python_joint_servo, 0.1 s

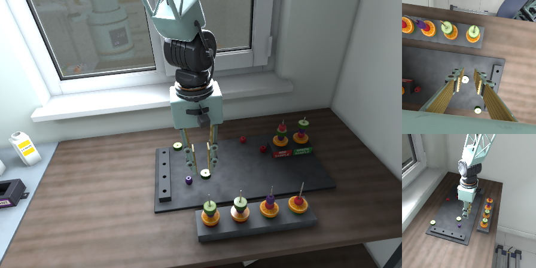R joints 12 43 116 -2 21 -42, 698 -144 123, 0 -1 -100, -53 85 -1, 34. Torso joints 234. Base. Camera 218 -412 659, 69 38 -61, 43 -90 -7
arm.servo_j([0.206, 0.752, 2.032, -0.041, 0.359, -0.726])
arm.gripper.move(0.034)
torso.move(0.234)
base.move(0.000, 0.000, 0.000)

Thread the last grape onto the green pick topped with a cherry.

arm.servo_j([0.153, 0.784, 2.042, -0.002, 0.315, -0.710])
